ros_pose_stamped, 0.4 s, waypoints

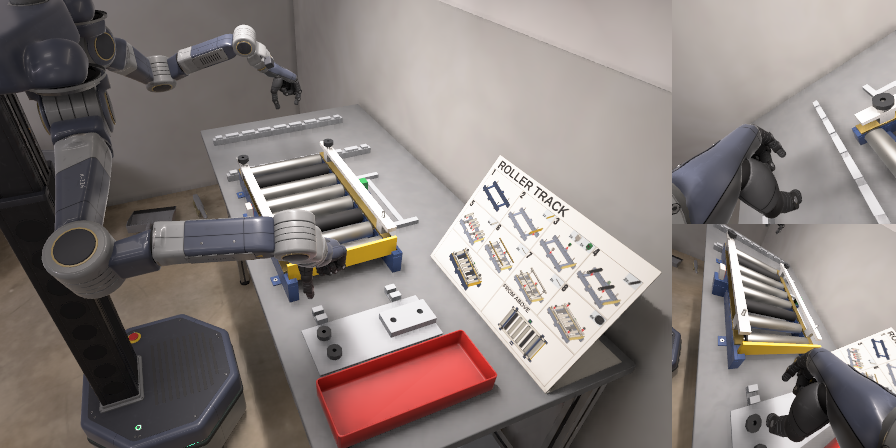R 428 -457 144, -1 0 -100, 65 76 0, 32, tips 15 14 124, 15 79 125, 6 44 74, -10 40 66, -21 39 59. L 593 297 193, -1 0 -100, -98 -17 1, 32, tips 15 -14 124, 15 -79 125, 6 -43 74, -10 -40 66, -22 -39 59. Base. Camera 233 -1084 794, 28 74 -61, 93 -36 -1
right_pose: {position: {x: 0.4280, y: -0.4575, z: 0.1444}, orientation: {x: -0.346, y: -0.938, z: 0.000, w: 0.003}}
right_gripper: {position: 0.0320}
right_thumb: {thumb_x: 0.0149, thumb_y: 0.0144, thumb_z: 0.1243}
right_index: {index_x: 0.0154, index_y: 0.0793, index_z: 0.1254}
right_middle: {middle_x: 0.0062, middle_y: 0.0436, middle_z: 0.0744}
right_ring: {ring_x: -0.0102, ring_y: 0.0402, ring_z: 0.0658}
right_little: {little_x: -0.0210, little_y: 0.0392, little_z: 0.0592}
left_pose: {position: {x: 0.5926, y: 0.2973, z: 0.1927}, orientation: {x: 0.766, y: -0.643, z: -0.003, w: 0.005}}
left_gripper: {position: 0.0321}
left_thumb: {thumb_x: 0.0148, thumb_y: -0.0142, thumb_z: 0.1244}
left_index: {index_x: 0.0152, index_y: -0.0793, index_z: 0.1251}
left_middle: {middle_x: 0.0060, middle_y: -0.0433, middle_z: 0.0739}
left_ring: {ring_x: -0.0098, ring_y: -0.0400, ring_z: 0.0659}
left_little: {little_x: -0.0216, little_y: -0.0394, little_z: 0.0593}
base: {forward: 0.0000, left: 0.0000, turn_left: 0.000}

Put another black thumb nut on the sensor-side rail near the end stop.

right_pose: {position: {x: 0.4306, y: -0.5325, z: 0.0955}, orientation: {x: -0.342, y: -0.940, z: 0.001, w: -0.001}}
right_gripper: {position: 0.0326}
right_thumb: {thumb_x: 0.0149, thumb_y: 0.0145, thumb_z: 0.1244}
right_middle: {middle_x: 0.0062, middle_y: 0.0437, middle_z: 0.0745}
right_ring: {ring_x: -0.0102, ring_y: 0.0401, ring_z: 0.0658}
right_little: {little_x: -0.0213, little_y: 0.0392, little_z: 0.0587}
left_pose: {position: {x: 0.5925, y: 0.2970, z: 0.1926}, orientation: {x: 0.766, y: -0.643, z: -0.003, w: 0.005}}
left_gripper: {position: 0.0322}
left_thumb: {thumb_x: 0.0149, thumb_y: -0.0138, thumb_z: 0.1243}
left_index: {index_x: 0.0153, index_y: -0.0791, index_z: 0.1249}
left_middle: {middle_x: 0.0060, middle_y: -0.0433, middle_z: 0.0740}
left_ring: {ring_x: -0.0098, ring_y: -0.0400, ring_z: 0.0660}
left_little: {little_x: -0.0214, little_y: -0.0394, little_z: 0.0594}
base: {forward: 0.0002, left: -0.0002, turn_left: 0.000}
